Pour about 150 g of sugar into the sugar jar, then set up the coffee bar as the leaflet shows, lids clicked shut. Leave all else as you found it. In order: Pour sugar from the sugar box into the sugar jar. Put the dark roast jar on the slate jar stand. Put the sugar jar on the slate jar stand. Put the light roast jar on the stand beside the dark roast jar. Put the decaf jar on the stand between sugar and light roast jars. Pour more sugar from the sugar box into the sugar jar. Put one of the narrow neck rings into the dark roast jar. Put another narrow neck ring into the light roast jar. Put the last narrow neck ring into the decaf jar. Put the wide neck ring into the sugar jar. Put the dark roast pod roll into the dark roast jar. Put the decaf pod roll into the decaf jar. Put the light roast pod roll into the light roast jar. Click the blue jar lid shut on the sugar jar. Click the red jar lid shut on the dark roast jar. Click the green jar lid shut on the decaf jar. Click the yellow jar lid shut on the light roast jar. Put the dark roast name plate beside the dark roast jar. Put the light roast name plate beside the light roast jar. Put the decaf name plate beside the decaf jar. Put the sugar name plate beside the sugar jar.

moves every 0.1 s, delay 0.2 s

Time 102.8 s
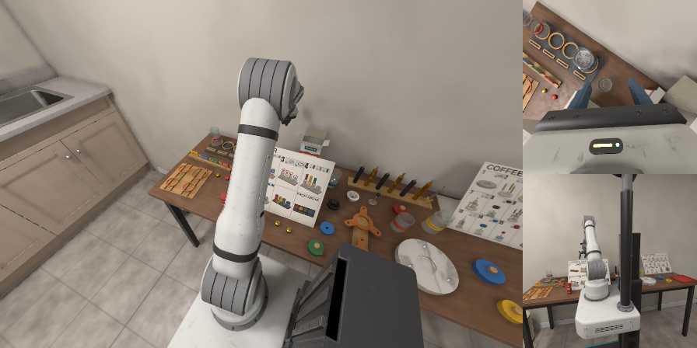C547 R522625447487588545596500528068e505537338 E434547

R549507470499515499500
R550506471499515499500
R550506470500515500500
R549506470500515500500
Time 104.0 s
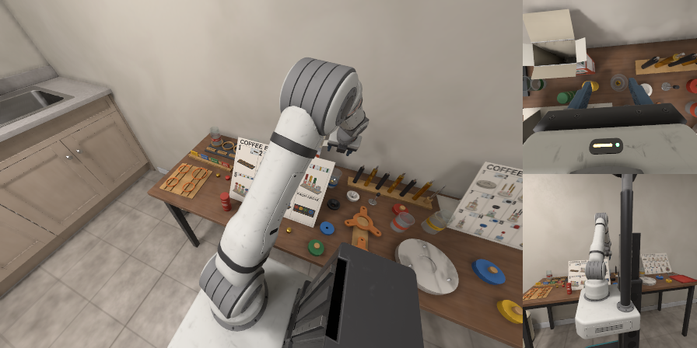C547 R589633407519588543591501459068e525535322 E434547

R549507470500515500500
R549507469500515500500
R549506469500515499500
R548506469500516499500
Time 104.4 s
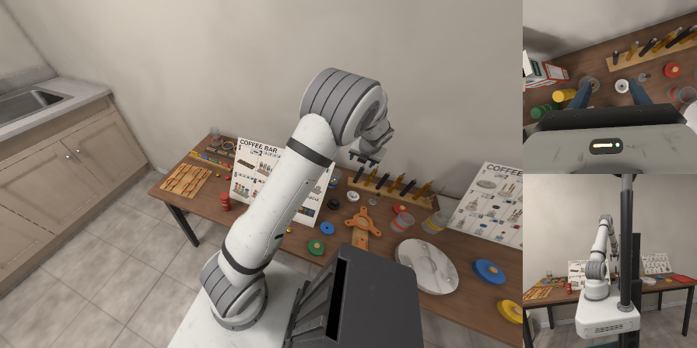C547 R610636393528588538580501440068e533538319 E434547

R548506469500516500500
R549506469500515500500
R549506469500515500500
R548506469500515499500
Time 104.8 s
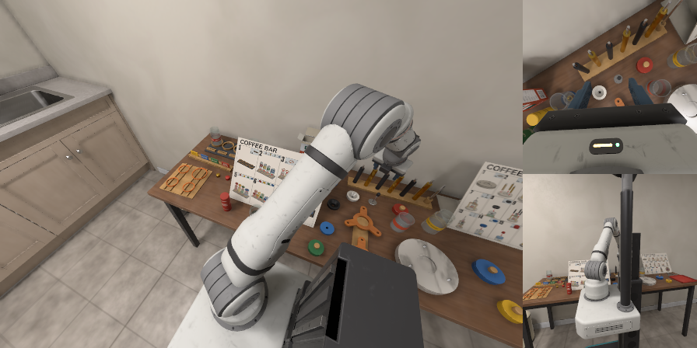C547 R631639380536588530564501423068e543543317 E434547

R548507469500515499500
R548506469500515500500
R548506469500515500500
R548506469499515499500
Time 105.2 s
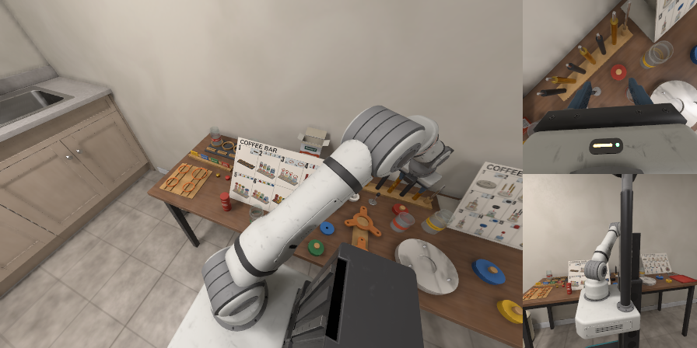C547 R652642366542588521545500411068e554551314 E434547

R547507470499515499500
R543508473500513500500
R536510476500511500500
R523513485500507499500
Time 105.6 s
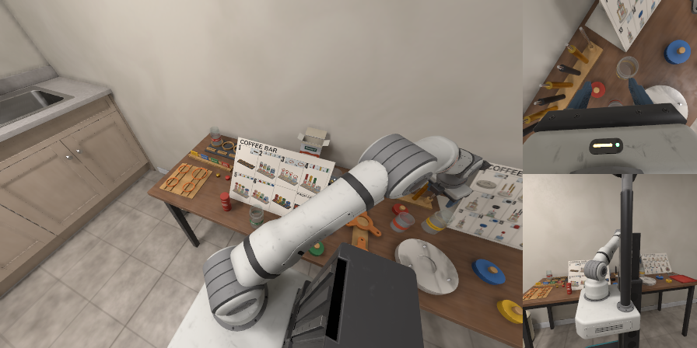C547 R671644354545588512526500403068e565565312 E434547

R511515493500504499500
R503510498
hold
hold
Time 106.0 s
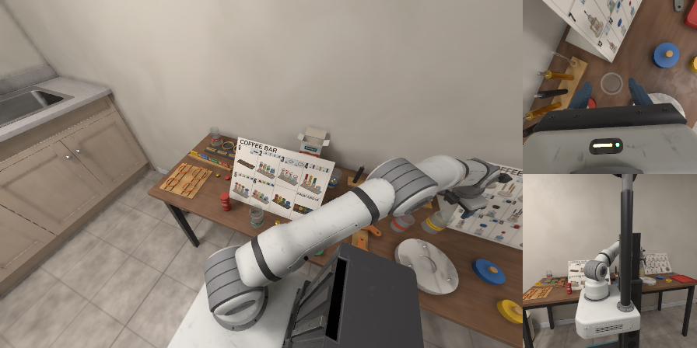C547 R684650346546588506512500401068e572577311 E434547

hold
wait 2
R499500501
hold
hold
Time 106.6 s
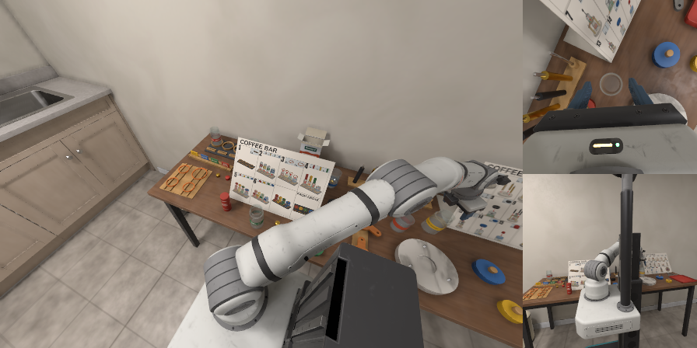C547 R684651345547588505512500401068e572577311 E434547

hold
R500509500
R501519499
R501524499
R500522499
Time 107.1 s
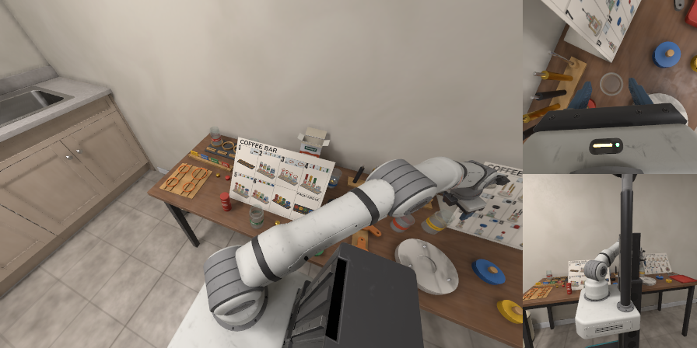C547 R684652346547588505512500401068e573577311 E434547

R500518500
R500515500
R500509500
hold
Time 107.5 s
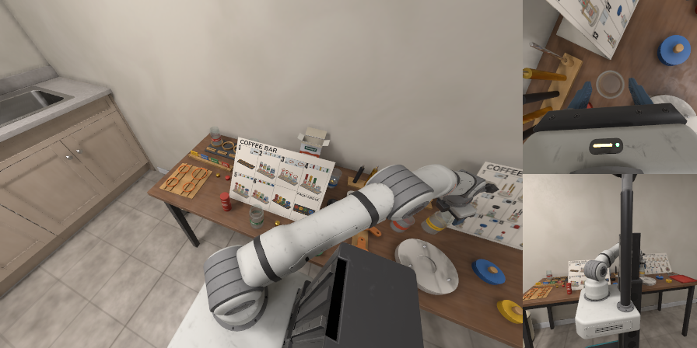C547 R684662345547588505512500401068e574582311 E434547

hold
R499499500500500500460
R499500500500500500460
R500500500500500500460
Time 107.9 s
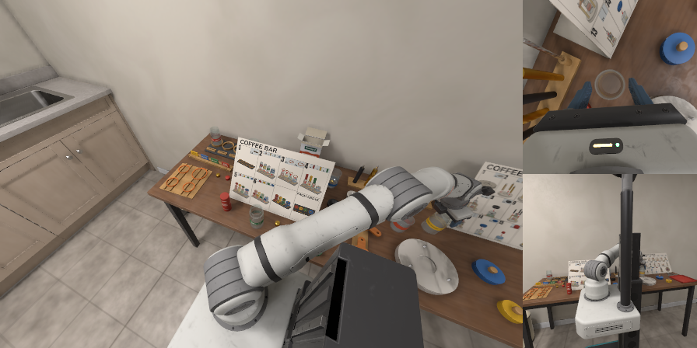C547 R684664345547588505512500401068e575583312 E434547

R500500500500500500460
R500499500500500500490
R500499500500500500490
R500499500500500500490
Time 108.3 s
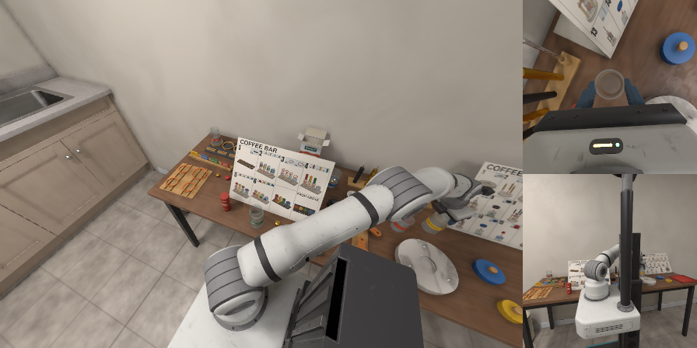C547 R684664345547588505512500401051e575583312 E434547

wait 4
R500486501
R499472500
R496457499
R493449497
R490444497
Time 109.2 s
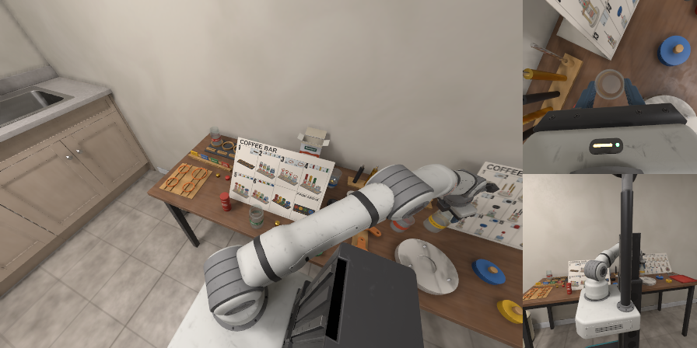C547 R684660345547588505512500401051e573580311 E434547

R487444496
R486445496
R486445496
R485445497
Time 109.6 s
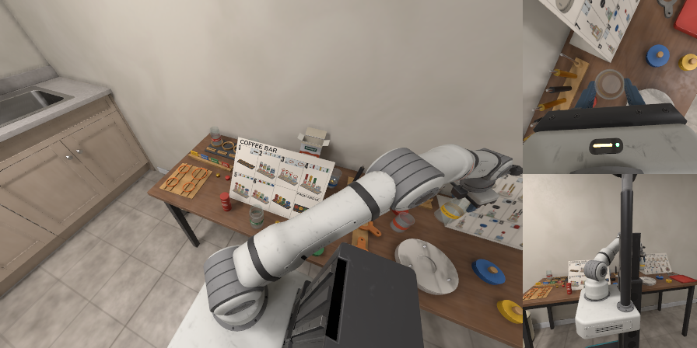C547 R680636344547588506512500401051e567566309 E434547

R482447498500499500500
R474452504500497500500
R466458510500495500500
R458471518500493500500
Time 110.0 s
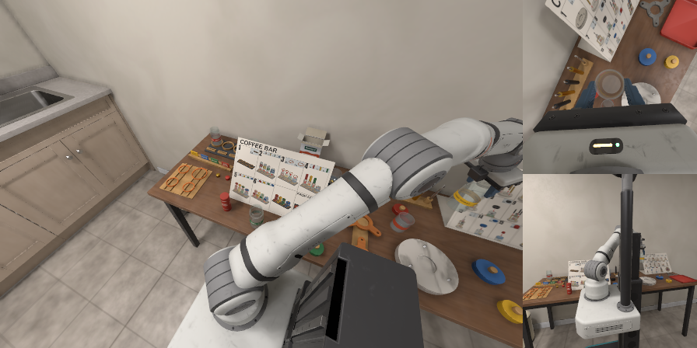C547 R673613342547588506512500401051e559554306 E434547

R453485524500492500500
R451497528500491500500
R451503529500490500500
R451507529500490501500
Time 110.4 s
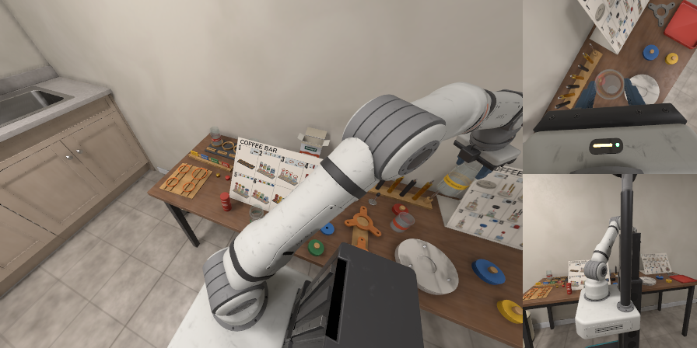C547 R656600349546588510522500402051e545540306 E434547

R451508529500490501500
R451508530500490500500
R451507530500490500500
R451507529500490501500
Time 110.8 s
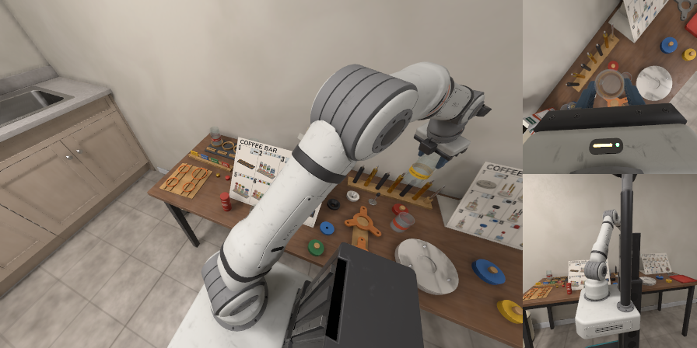C547 R638602360544588516534500406051e532531306 E434547

R451507529500490501500
R451507529500490500500
R451507530500489500500
R451508530500489500500
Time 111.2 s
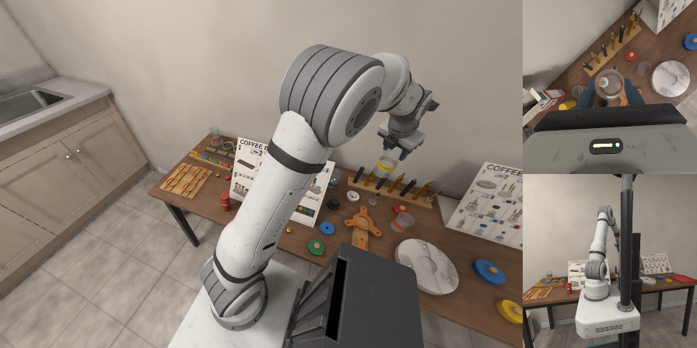C547 R614606375541588523549500413051e521527307 E434547

R451508530500490500500
R451508529500490501500
R451507529500490501500
R451508529500490500500
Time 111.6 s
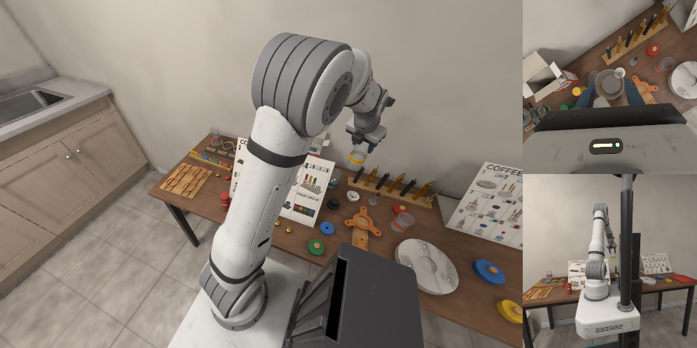C547 R593610388537588529562499422051e513524308 E434547

R450508530500490500500
R450508529500490501500
R451507529501490501500
R451508529501490500500
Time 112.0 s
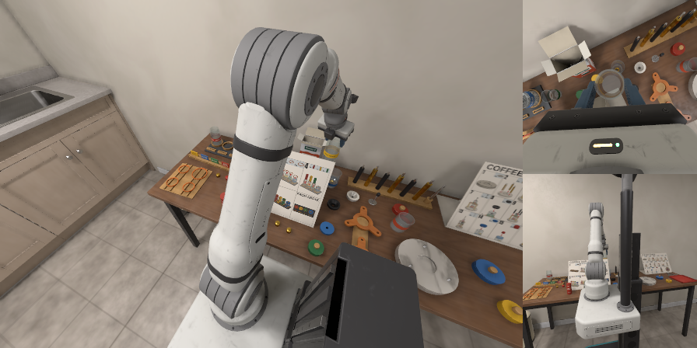C547 R572614401533588534573499432051e507523310 E434547

R451508529500490500500
R451508530500489500500
R451507530500489501500
R451507529500490501500
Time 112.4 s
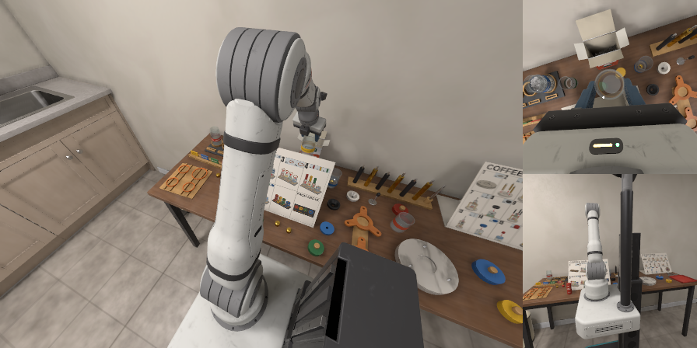C547 R551617413527588539582499443051e502524315 E434547

R451508529500490500500
R450508529501490500500
R450508529500490500500
R451507529500490500500
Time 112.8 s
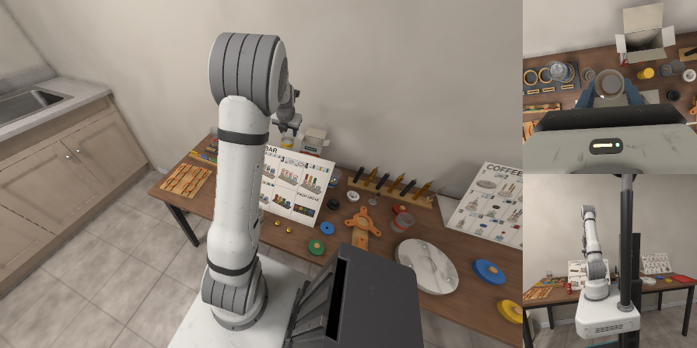C547 R530621426521588542590499457051e497526322 E434547

R451508529500490501500
R451508528501490501500
R451508528501490500500
R451508529500489500500
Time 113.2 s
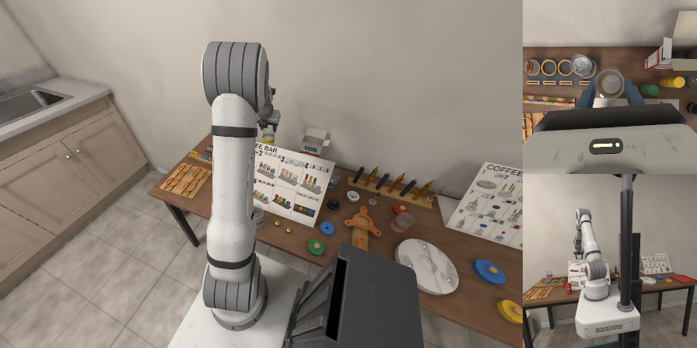C547 R508624439514589544596500470051e491531331 E434547

R451508529500489500500
R451508528501490500500
R451507528501490500500
R451507528500490501500
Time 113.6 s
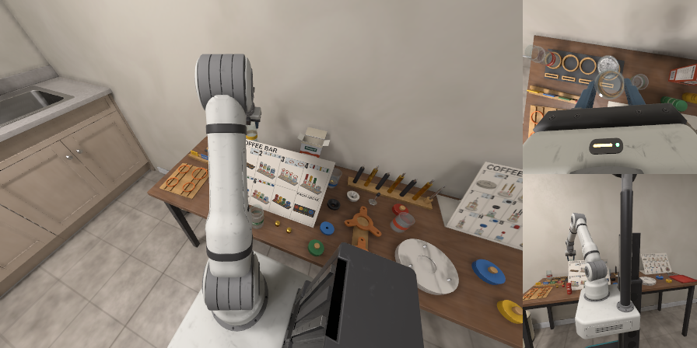C547 R487628451507589546599499486051e485537340 E434547

R451508529500490501500
R452511529501490500500
R455515530501491500500
R465525531500493500500
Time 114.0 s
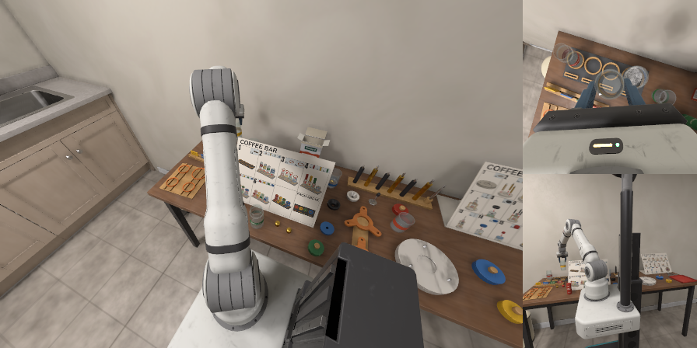C547 R468631462501589546600500498051e477547350 E434547

R477534532500495500500
R488539528
R495537522
R499529514
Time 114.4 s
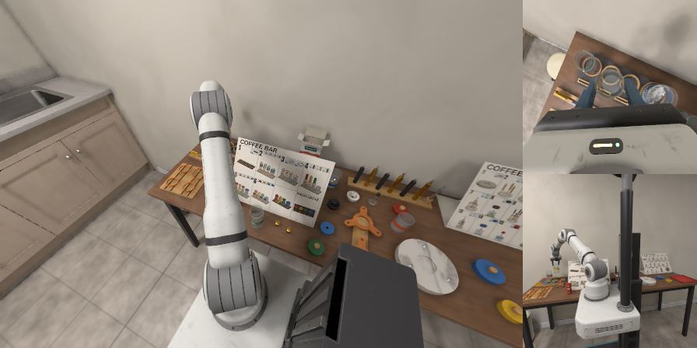C547 R450642477495589546599499511051e470564363 E434547

R501521507
R502511501
hold
R501499500
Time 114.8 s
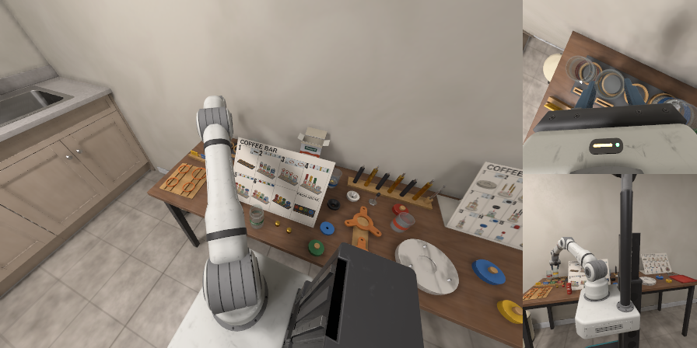C547 R448655484495589546599500512051e468577369 E434547

hold
R501500500
R503503499
R504507498
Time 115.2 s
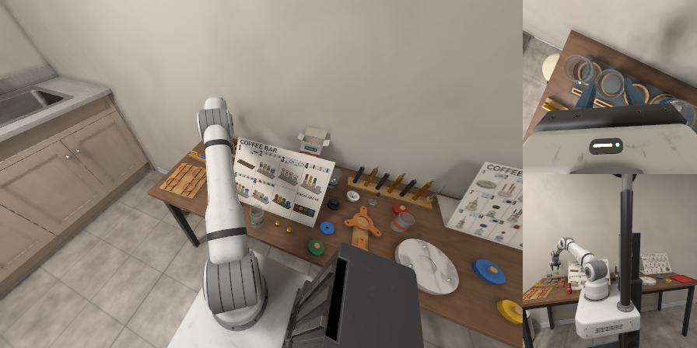C547 R449656484495589546599500512051e469577370 E434547

R503511498
R502511499
R501507500
hold
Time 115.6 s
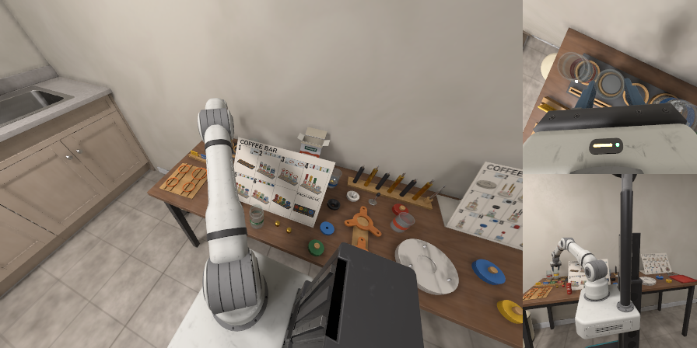C547 R450659483495589546599500512051e469578370 E434547

hold
R500500500500500500511
hold
hold
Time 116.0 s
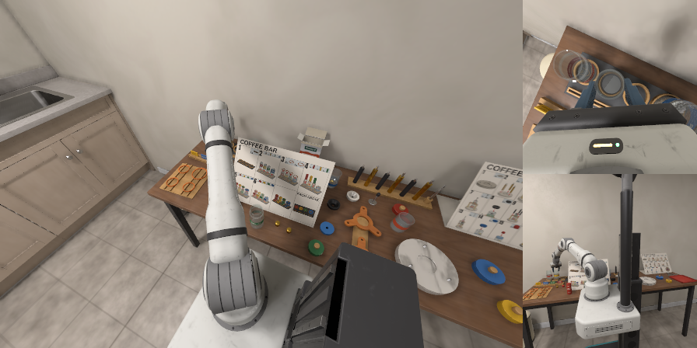C547 R450661483495588546599500512051e469579370 E434547

hold
hold
hold
R500488500
R500474499
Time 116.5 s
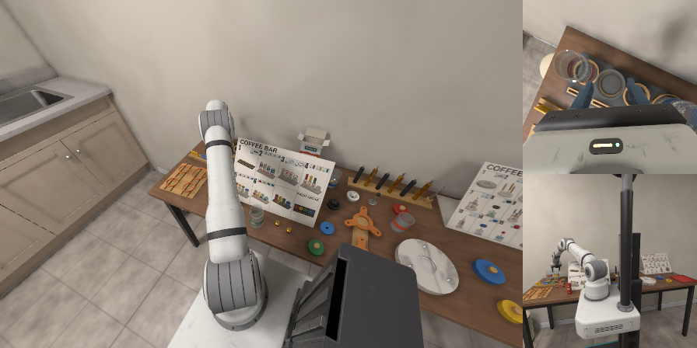C547 R450661483495588546599500512062e469579370 E434547

R500460496500499500500
R500454491500497500500
R499455480500494500500
R499461468499491499506
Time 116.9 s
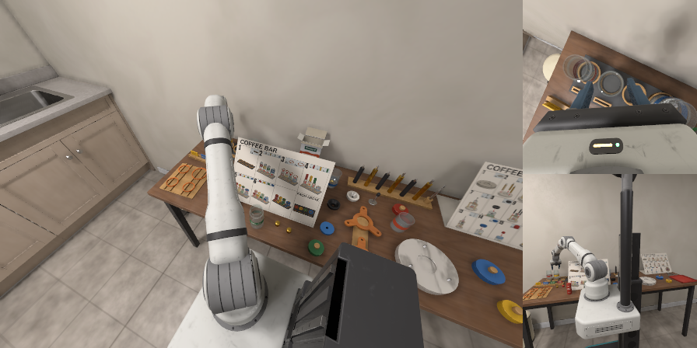C547 R450652483494588546599500512062e469573368 E434547

R499471457498489499500
R499483450497487499500
R499493447498485498500
R499498445498485498500
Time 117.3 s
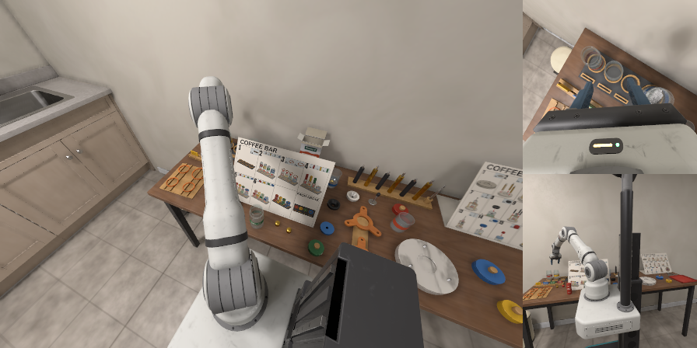C547 R449635470490589545597499524066e472555357 E434547

R499500445497485499500
R500501445497485499500
R500501445497485498500
R499501444497485498500
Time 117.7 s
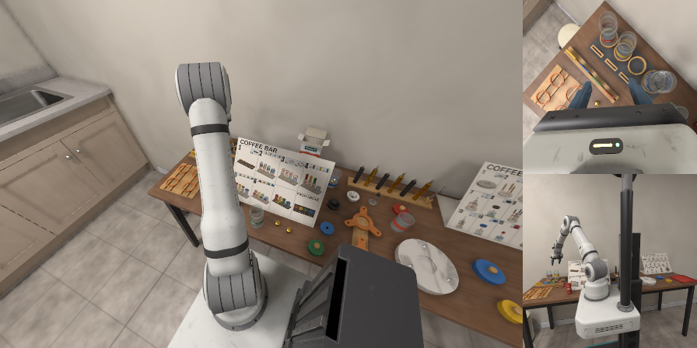C547 R449633447482590539589498545068e474539342 E434547

R501501445498484498500
R504502445498484498500
R507503445497484498500
R509504446497483498500
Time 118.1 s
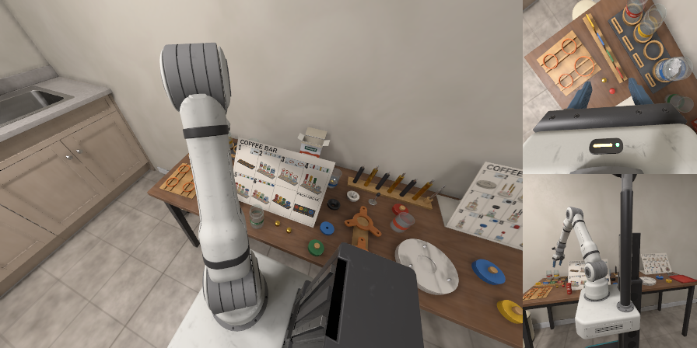C547 R449633423476592532577497564068e477529328 E434547

R513506447497482498500
R517507448497482498500
R521508449498483498500
R524509451498483498500
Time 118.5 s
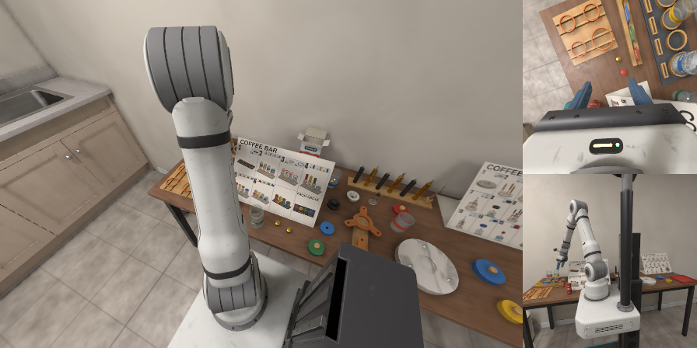C547 R453635400472593523558498581068e480523315 E434547

R528510454498482497500
R531512456498482497500
R534513459498483497500
R537513462498483497500
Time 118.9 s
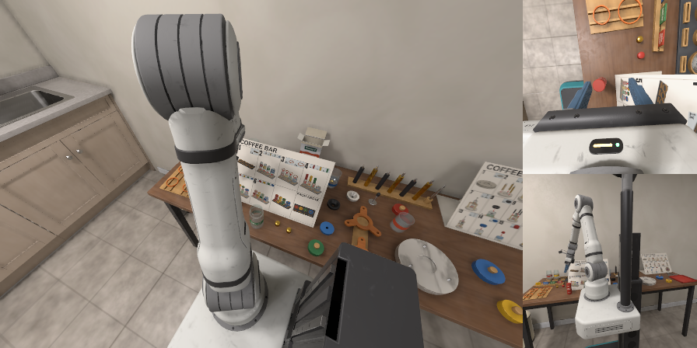C547 R463639379470594513535498594068e484519305 E434547

R540514465498483497500
R541515468499484497500
R539514472499486497500
R534513478499488497500
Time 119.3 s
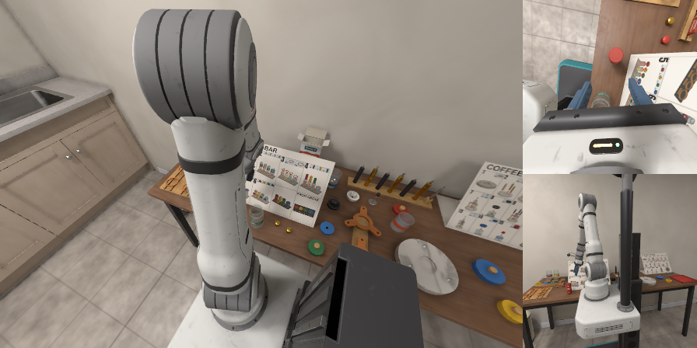C547 R478644362471596504510499599068e488518300 E434547

R527510484499490498500
R519507490499493499500
R510504495
hold
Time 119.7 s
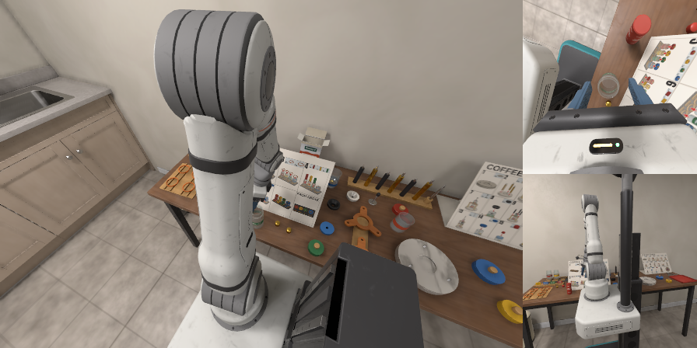C547 R492650352473596499492499600068e492519300 E434547

R501500500500500499500
hold
R500502500
R502511501
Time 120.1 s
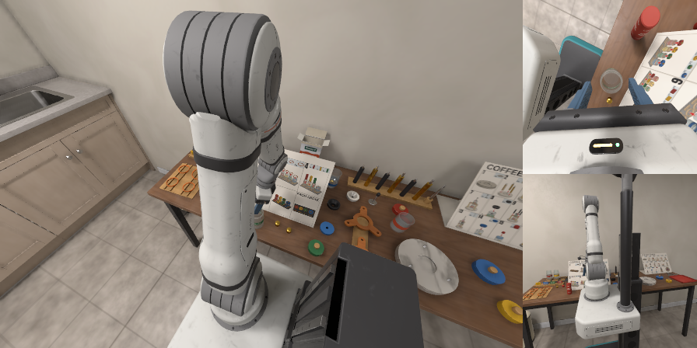C547 R495651351474597498489500599068e494519301 E434547

R504521502
R505525502
R503524501
R501521500
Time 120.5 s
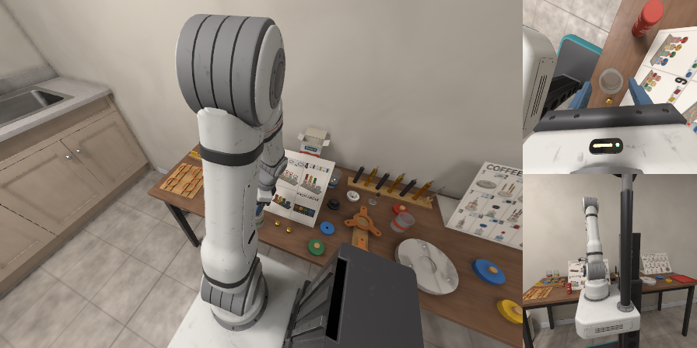C547 R496654351474597498489500599068e495520307 E434547

R500517500
R500509500
R500503500
hold
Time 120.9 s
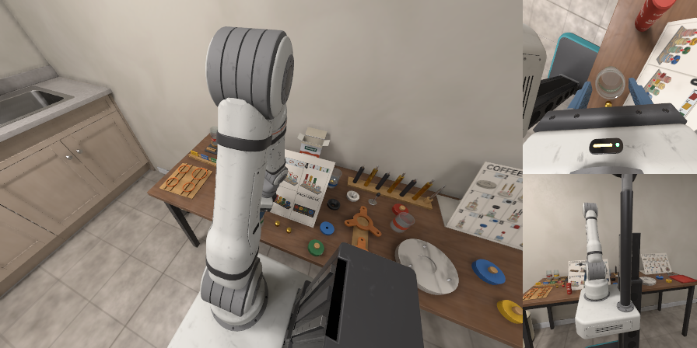C547 R497665352474596498489500599068e499524316 E434547

R500500500500500499460
R500499500500500500460
R500499500500500500460
R501500500500500500460
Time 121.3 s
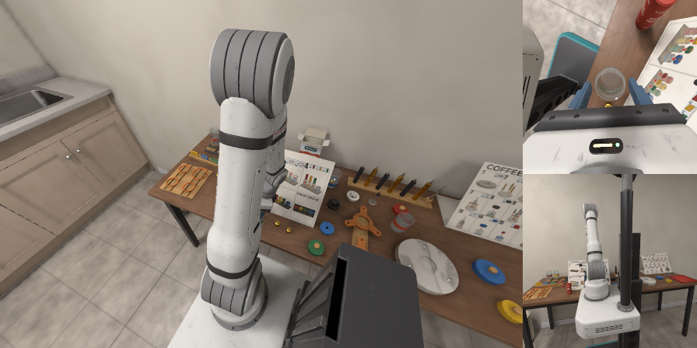C547 R497666352474597498489500599065e499525317 E434547

R500500500500500500490
R500500500500500500490
R500500500500500500490
hold
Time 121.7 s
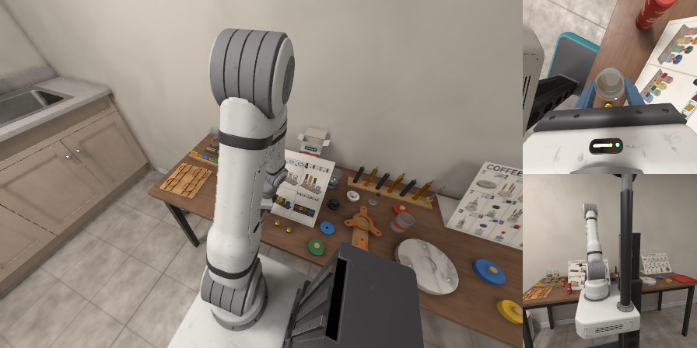C547 R497665352474597498489500599051e499524317 E434547

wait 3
R500488500
R500474500
R499461500
R499452501
R499447501
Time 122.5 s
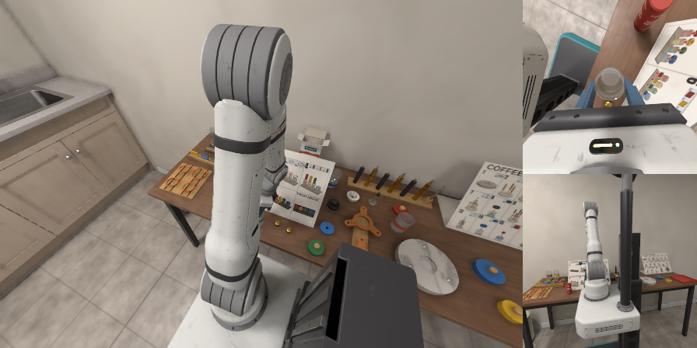C547 R497660352474597498489500599050e497522311 E434547

R498447501
R494449505500502501500
R487451510500504501500
R477458517500507500500
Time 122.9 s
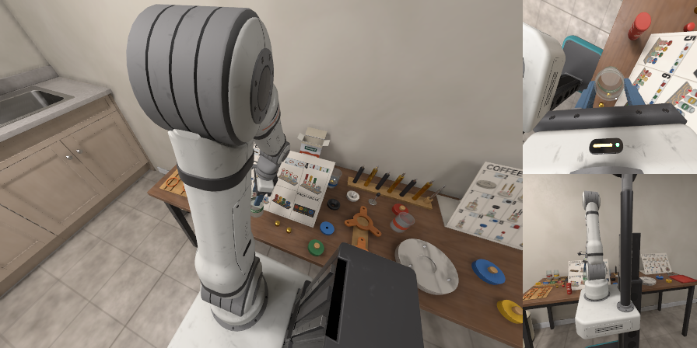C547 R496638352475597498489500599050e490517291 E434547

R467467522500510500500
R460480527500513501500
R457490530500514501500
R457497533500515501500
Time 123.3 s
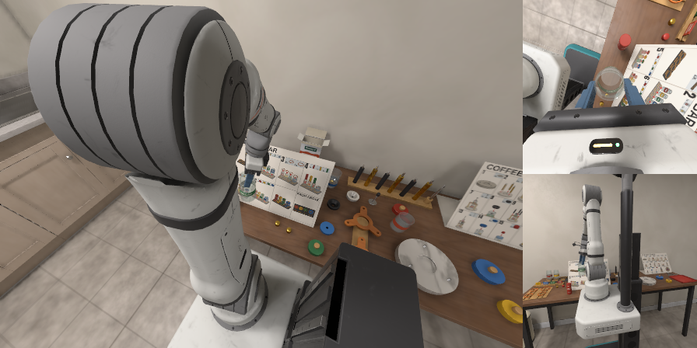C547 R487620358475597500500500600050e486516280 E434547

R459501536500516501500
R463504540501516501500
R467506544501516501500
R474508547500517501500
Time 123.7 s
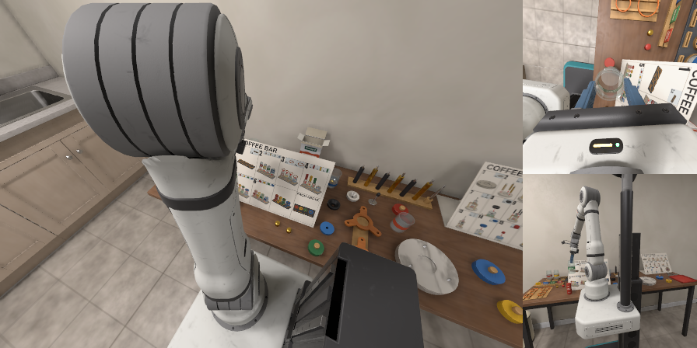C547 R469618372476597505522500598050e486516288 E434547

R481510550500517501500
R488512553501517501500
R493513553501516500500
R499514554501515500500
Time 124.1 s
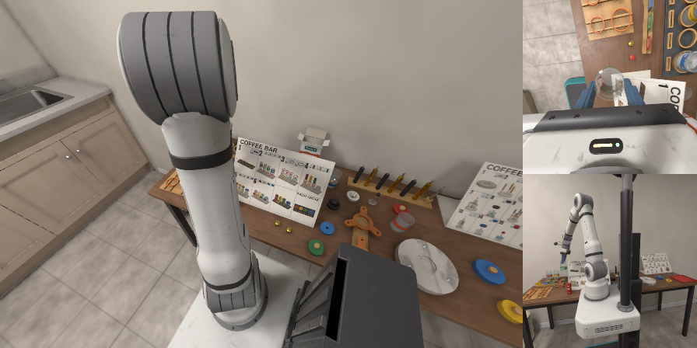C547 R459620388477597510542501591050e482519305 E434547

R503515554501515500500
R505516554501515501500
R506516553501515500500
R506515554500515500500
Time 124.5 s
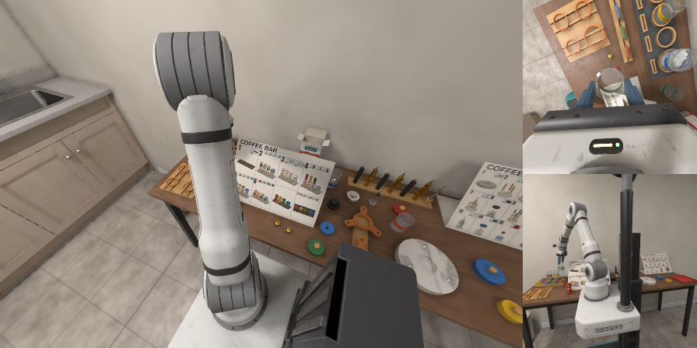C547 R456626414480597516564500577050e480527323 E434547

R505515554500515500500
R506516553501514500500
R506516553501514500500
R506516553501515500500
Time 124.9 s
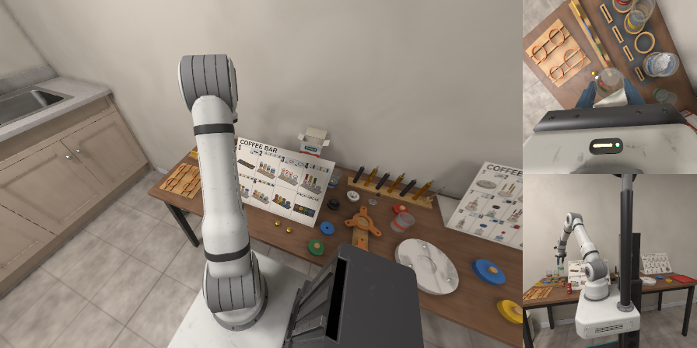C547 R458632437484597519579500561050e478538341 E434547

R507517553501514500500
R511523548501511501500
R516529543501508501500
R517532534
